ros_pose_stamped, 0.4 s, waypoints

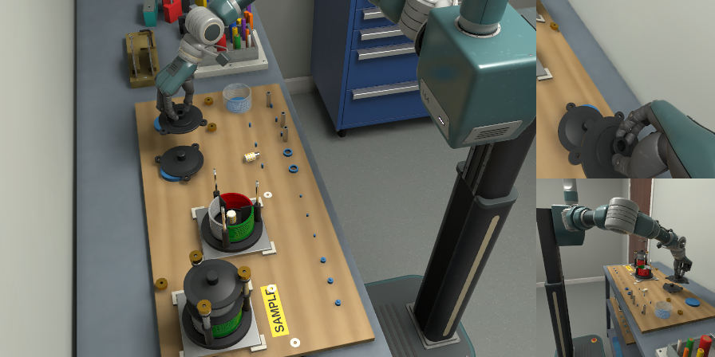R 595 -322 143, 1 -1 -100, 91 42 0, 20, tips 15 27 124, 25 62 126, 6 61 125, -10 42 56, -22 42 51. Base. Camera 627 813 1088, -15 -67 -73, -97 22 0
pose: {position: {x: 0.5952, y: -0.3216, z: 0.1432}, orientation: {x: 0.536, y: 0.844, z: -0.004, w: 0.007}}
gripper: {position: 0.0196}
thumb: {thumb_x: 0.0151, thumb_y: 0.0269, thumb_z: 0.1242}
index: {index_x: 0.0249, index_y: 0.0620, index_z: 0.1258}
middle: {middle_x: 0.0064, middle_y: 0.0611, middle_z: 0.1251}
ring: {ring_x: -0.0105, ring_y: 0.0424, ring_z: 0.0558}
little: {little_x: -0.0219, little_y: 0.0416, little_z: 0.0512}
base: {forward: 0.0000, left: 0.0000, turn_left: 0.000}

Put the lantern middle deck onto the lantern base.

pose: {position: {x: 0.5825, y: -0.2670, z: 0.1687}, orientation: {x: 0.333, y: 0.943, z: -0.002, w: 0.007}}
gripper: {position: 0.0050}
thumb: {thumb_x: 0.0181, thumb_y: 0.0479, thumb_z: 0.1181}
index: {index_x: 0.0223, index_y: 0.0499, index_z: 0.1217}
middle: {middle_x: 0.0060, middle_y: 0.0525, middle_z: 0.1217}
ring: {ring_x: -0.0107, ring_y: 0.0427, ring_z: 0.0555}
little: {little_x: -0.0212, little_y: 0.0410, little_z: 0.0517}
